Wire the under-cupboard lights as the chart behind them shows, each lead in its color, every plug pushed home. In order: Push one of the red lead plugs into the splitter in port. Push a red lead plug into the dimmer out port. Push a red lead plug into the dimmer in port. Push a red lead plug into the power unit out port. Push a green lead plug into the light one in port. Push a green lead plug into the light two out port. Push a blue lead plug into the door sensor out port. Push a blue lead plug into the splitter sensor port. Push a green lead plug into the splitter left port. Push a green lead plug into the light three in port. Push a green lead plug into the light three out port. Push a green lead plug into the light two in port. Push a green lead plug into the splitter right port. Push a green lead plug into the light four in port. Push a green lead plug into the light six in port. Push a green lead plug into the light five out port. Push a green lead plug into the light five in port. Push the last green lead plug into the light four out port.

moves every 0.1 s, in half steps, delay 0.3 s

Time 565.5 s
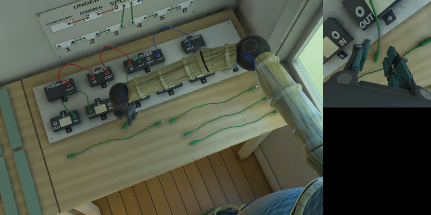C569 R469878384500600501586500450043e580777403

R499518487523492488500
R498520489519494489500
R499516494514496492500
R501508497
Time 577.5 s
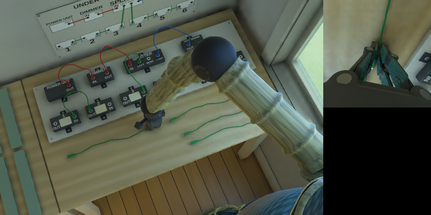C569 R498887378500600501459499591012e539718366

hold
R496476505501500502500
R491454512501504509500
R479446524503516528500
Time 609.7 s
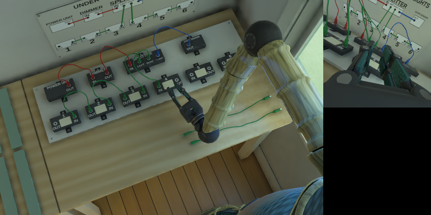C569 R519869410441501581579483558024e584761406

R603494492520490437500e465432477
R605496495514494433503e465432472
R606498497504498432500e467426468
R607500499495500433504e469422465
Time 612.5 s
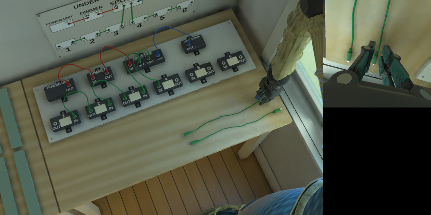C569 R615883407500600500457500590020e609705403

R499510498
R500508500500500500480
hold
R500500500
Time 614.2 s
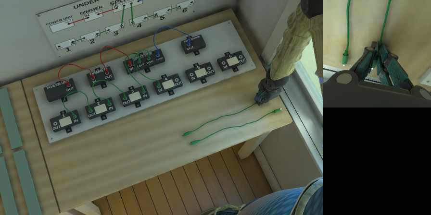C569 R615887408500600500458500591011e611710405

Re513500502
hold
Re513500502
hold
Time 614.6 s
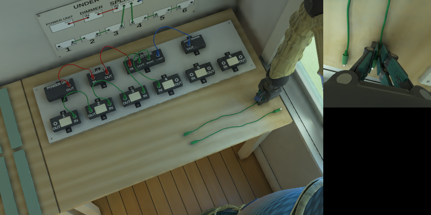C569 R615887408500600500458500591011e614710406

Re513500502
hold
hold
Re513500502
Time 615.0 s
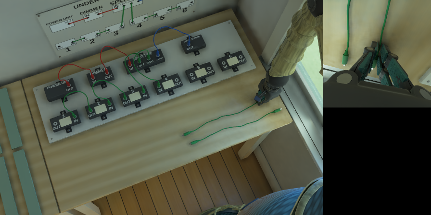C569 R615887408500600500458500591011e616710406

R497496499
R496478505500504500500
R496460512502512499500
R488454523503536498500
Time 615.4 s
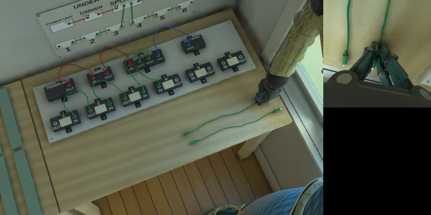C569 R615887408500600500458500591011e618710406

R483460529507558496500
R481470535510570494500
R479478536515572491500
R478482537521572488500
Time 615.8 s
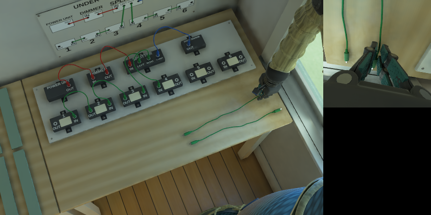C569 R613879411501600502476498597011e616704403

R474484534527570486500
R471484534535566484500e399506465
R472486535542562484500e414512470
R471486536550556486500
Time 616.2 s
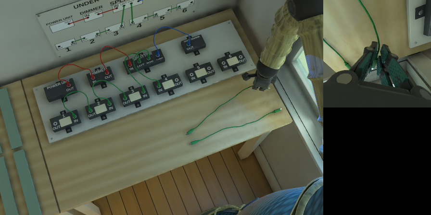C569 R609875419511599512530485594011e598700397

R465486535557548489500e469522495
R464488533564538494500
R461488533570528500500
R457488533573520510500e461558505
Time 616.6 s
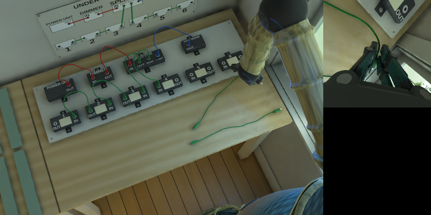C569 R603871427531589534564454561011e581702391

R458490530573510517500e453568503
R457490526573502524500e456578505
R458490523572498531500e462586507
R459492520570494539500e493590523
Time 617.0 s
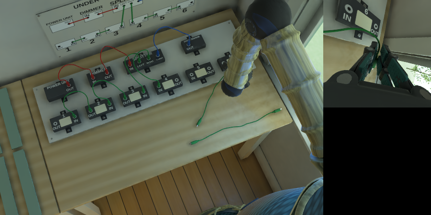C569 R594869435539564566575436517011e573711391

R459494518566492544500e548594553
R462498518558490547500e591596569
R466500518552490548500e602598565
R466504518544490541500e570584542
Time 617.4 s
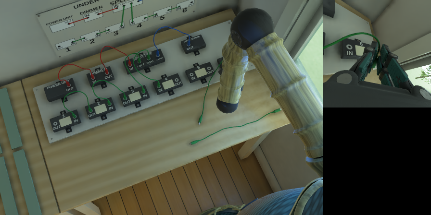C569 R585866439526531591590457489011e567727394

R467508520534492533500e554578528
R474516518519494519500e539556518
R490520518507496508500e516536507
R496514512e507516503
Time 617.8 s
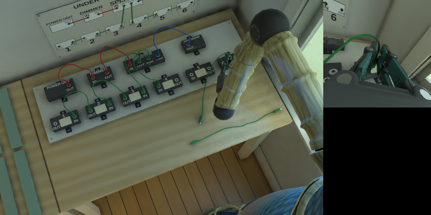C569 R577867443516504599599494484011e585746406

Re500506500
R500498500
hold
hold
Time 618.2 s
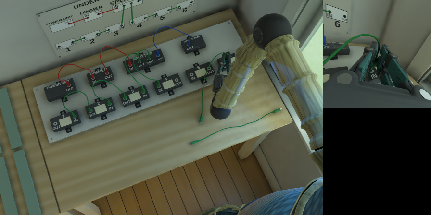C569 R574870446514500599599501486011e590755408

hold
R498502501
R498504501
R497508499
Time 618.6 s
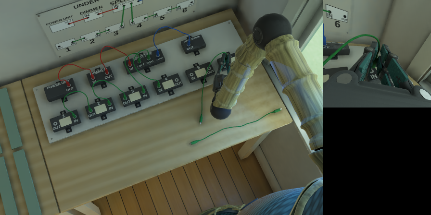C569 R574870446514500599599500486011e590754408

R499514498
R500516500
R500518500
R500520500
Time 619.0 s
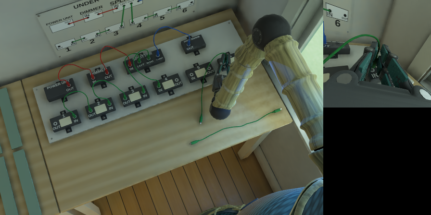C569 R574872447514500599599500486011e589756408

R500524500
R500522500
hold
R500510500
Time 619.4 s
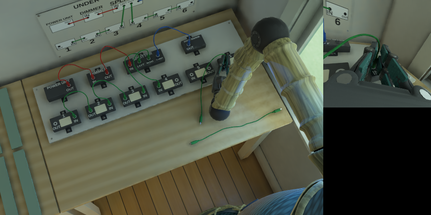C569 R574874447514499599599501486011e589759408

R500502500
hold
R500502500
hold
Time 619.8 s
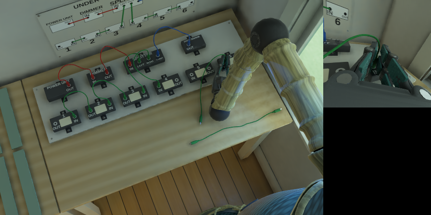C569 R574874447514498599599500486011e589760408

hold
R500502500500500500513
hold
hold
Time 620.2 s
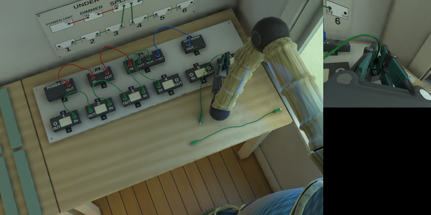C569 R574874447514499599599500486011e589759408

hold
R499498498
R500498496
R498500489
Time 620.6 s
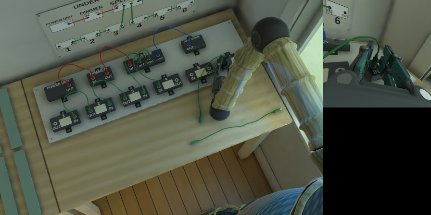C569 R574875447514499599599500486024e589759408

R496500481
R496494477
R493484476499498498500
R487476466491488493500
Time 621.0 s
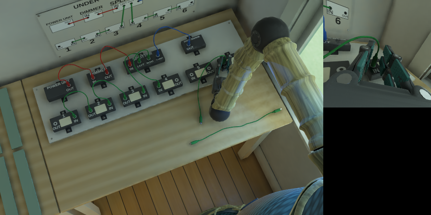C569 R574874445514499599599500486024e589759408

R479474445476468484500e522444505
R472476435464456475500e571428520
R475484438458450469500e581418519
R472488447458450465500e539400500
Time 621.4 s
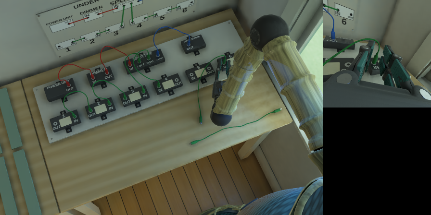C569 R571871438507504600600496494024e588756408

R468492447455452460500e496382477
R466492443450462455500e472368461
R468494440448472452500e457368449
R470496443447488455507e442380439
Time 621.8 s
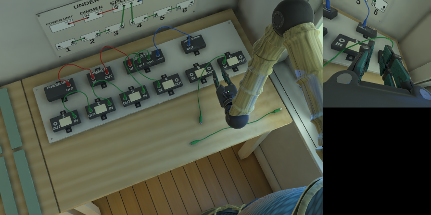C569 R566868425477537590591476533024e599738410

R472498447450510463500e425402430
R470500450452524471512e412420424
R472500454457536484500
R476502461464544494500
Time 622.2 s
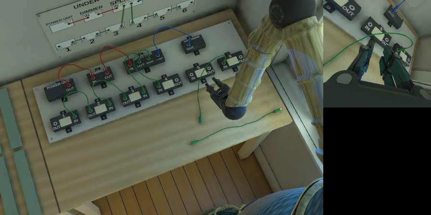C569 R560867412483573566574465557030e590712400

R481506465465548500504
R479508468466552506500
R477510470467554511500
R478512471467554515500
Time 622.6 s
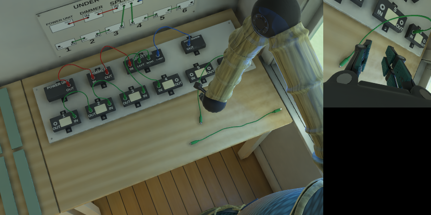C569 R555868403507590543585472544040e575699387

R479518473468556521500
R484524477471550522500
R487530482476538519500
R488532488485524514500
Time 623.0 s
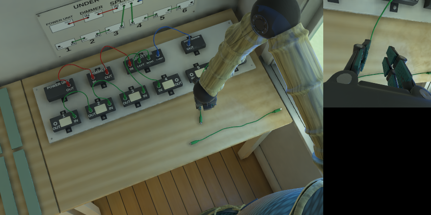C569 R551870396510598516599488512041e574698385

R491532489
R497522495
hold
hold
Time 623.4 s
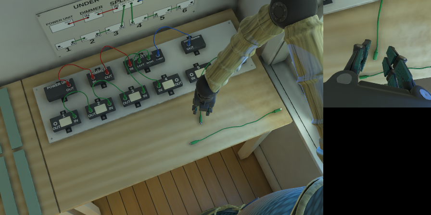C569 R548877392500600500599500488041e588706397

hold
R501516497500490500480
R501530497500482500500
R502530499500486500500
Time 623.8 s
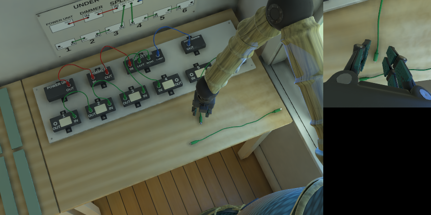C569 R548879392500600500599500488041e587708397

R502520499500494500500e479514496
R502514499e481508495
R499512498e487510498
R500512500
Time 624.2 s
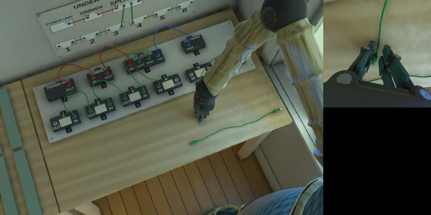C569 R548883392500600500600500497021e585712398

R500508500500500500480
R500504500
hold
hold
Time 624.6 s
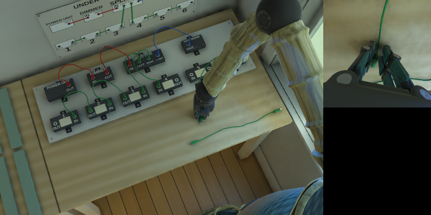C569 R548887392500600500600500498020e582714397

hold
hold
R500476504502500499500
R502452511509500495500
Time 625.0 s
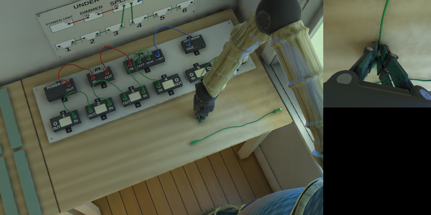C569 R548887392500600500600500498011e582715398

R509440523525496480500e474446464
R512440535543494467500e445460451
R513448548556490462500e436484457
R513460553562486460500e415506451
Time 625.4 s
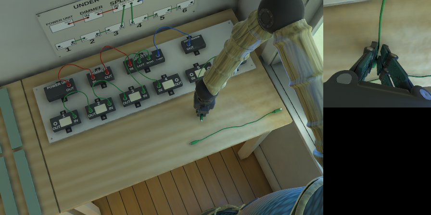C569 R549880394503600505600497498011e582710395

R513468557568480469500e385518434
R513472560571476478500e386536435
R511474561572474492500e432562476
R512480563572472503500e461578505
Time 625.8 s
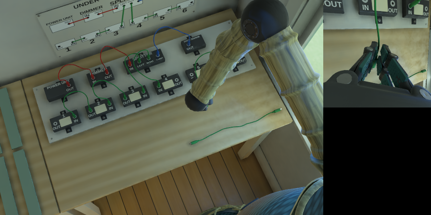C569 R552871403524588540596473500011e569705386

R516488565570474519500e507598547
R512494563567478530500e563618588
R511500561563484535500e592630599
R514506559557488536500e581626577
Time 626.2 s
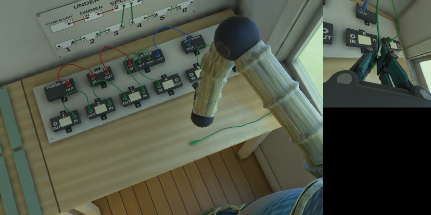C569 R555864418515549586595468501011e554715380

R514514555545490531500e572610557
R511522549532494523500e573594547
R509526539519498512500e567570537
R508524528e551546527
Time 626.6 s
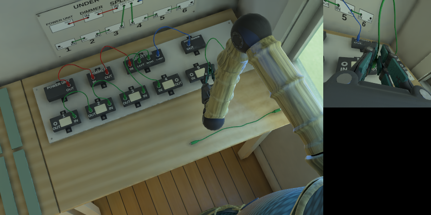C569 R556864430500514599599490502011e570740398

R503514512e529522513
R501506502e509508504
Re502500503
hold
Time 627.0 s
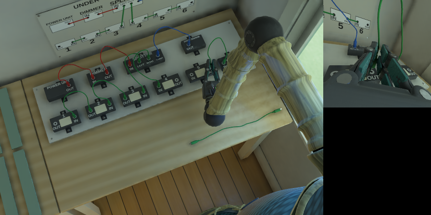C569 R558869439497499600600501503011e583755406

hold
R501502502e509506504
R499504503e520510509
R501508502e524514509
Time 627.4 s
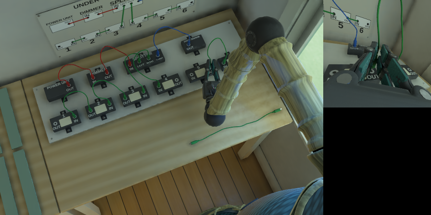C569 R558870439497499600600500503011e584756406

R503514501e524518509
R502516499e515520505
R499518498
R499524498
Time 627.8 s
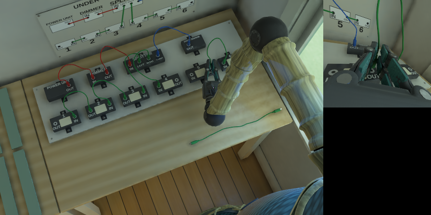C569 R558871440497499600600500503011e588758408

R500526500e518522506
R501524502e526524508
R501520502e526516508
R501514502e520504506
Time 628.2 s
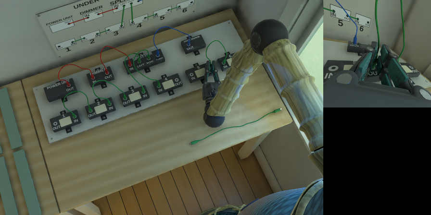C569 R558873440497498600600500503011e589762408

R501506502
R501502502
hold
hold
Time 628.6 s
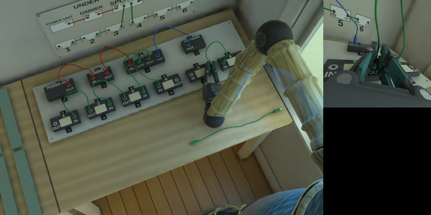C569 R558874440497497600600501503011e594765410

hold
R500500500500500500500
hold
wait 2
R500500500500500500513
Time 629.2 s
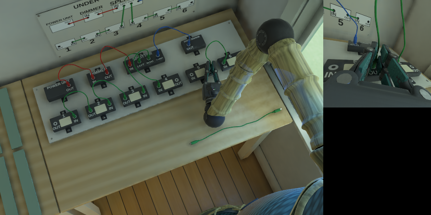C569 R558874440496498600600501504011e595764410

hold
hold
hold
hold
R499500498
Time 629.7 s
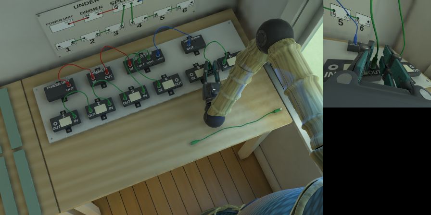C569 R558874440496498600600501504024e595764410

R500502496497500499500
R501502486
R501498478
R505490478
R512480477501496497500
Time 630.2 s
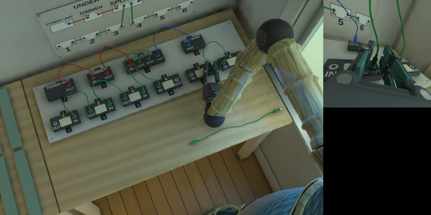C569 R558874439496499600600501504024e595764410

R529474459500480488500e518474506
R546474440498462478500e551468516
R554478439499450471500
R559484446500444465500e576460517
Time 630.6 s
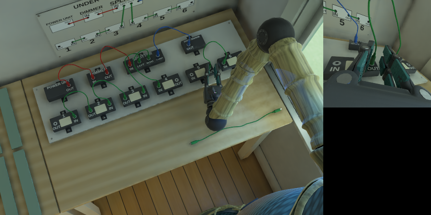C569 R559873435496500600600500504024e595762410

R554488451500442458500e606458520
R563494453498444454500e596446512
R563496457499446452500e545428501
R560496457497450448503e488420488
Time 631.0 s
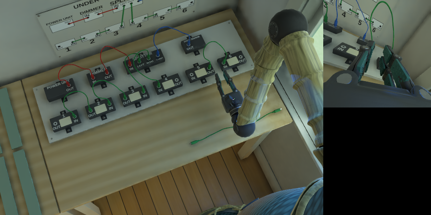C569 R570867422462505592590479538024e606754413

R557498459494454443500e442414477
R561500461492460440507e416412469
R565502465489466439500e399418460
R566504467485470437505
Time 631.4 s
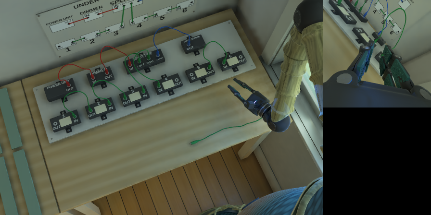C569 R584866412435526571556453568024e616740414

R564508466480474435500
R564508466474478434504e378440433
R565510468470480434500e377452427
R563514469466482436500e393464431
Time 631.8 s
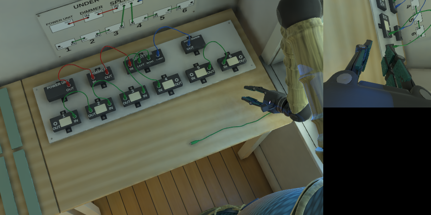C569 R598867404438560550511444582037e597723406

R560518471464486440500e419476444
R556522476464488447500e448486464
R547526481470490458500e477500486
R537530485477492470500e495512503
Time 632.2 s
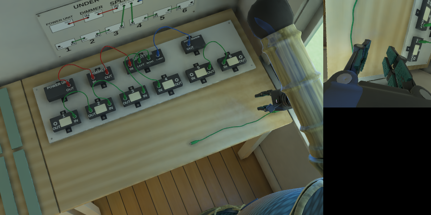C569 R612869397467591525475466591041e574713392

R524532490487496482500e499524510
R512530497495498491500e493530509
R505518497498500497500e493522504
hold
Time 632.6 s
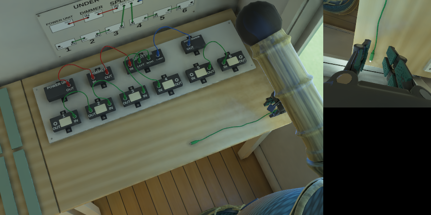C569 R623875392496600503461496592041e568713389

hold
R500516504500502500480
R501532509500506500500
R500528507
